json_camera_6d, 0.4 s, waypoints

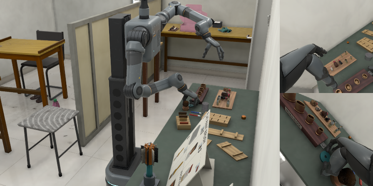R 336 88 2023, 1 93 37, 100 2 -8, 20, tips 17 21 107, 26 70 109, 6 44 70, -13 40 62. L 490 -242 2067, -6 96 26, -89 -16 42, 96, tips 17 13 122, 29 -106 123, 6 -107 125, -18 -107 121. Base. Camera 885, -1 -92 -39
{"right": {"position": [0.336, 0.088, 2.023], "rotation": [0.080, -0.374, 0.924, 0.997, 0.018, -0.079], "gripper": 0.020, "thumb": [0.017, 0.021, 0.107], "index": [0.026, 0.070, 0.109], "middle": [0.006, 0.044, 0.070], "ring": [-0.013, 0.040, 0.062]}, "left": {"position": [0.490, -0.242, 2.067], "rotation": [-0.448, 0.206, -0.870, -0.892, -0.165, 0.420], "gripper": 0.096, "thumb": [0.017, 0.013, 0.122], "index": [0.029, -0.106, 0.123], "middle": [0.006, -0.107, 0.125], "ring": [-0.018, -0.107, 0.121]}, "base": [0.000, 0.000, 0.000]}

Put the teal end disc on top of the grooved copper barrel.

{"right": {"position": [0.336, 0.080, 2.020], "rotation": [0.080, -0.374, 0.924, 0.997, 0.019, -0.079], "gripper": 0.005, "thumb": [0.018, 0.024, 0.107], "index": [0.026, 0.066, 0.108], "middle": [0.006, 0.044, 0.065], "ring": [-0.013, 0.041, 0.058]}, "left": {"position": [0.490, -0.242, 2.067], "rotation": [-0.448, 0.206, -0.870, -0.892, -0.165, 0.420], "gripper": 0.096, "thumb": [0.017, 0.013, 0.122], "index": [0.029, -0.106, 0.124], "middle": [0.006, -0.107, 0.125], "ring": [-0.018, -0.107, 0.121]}, "base": [0.000, 0.000, 0.000]}
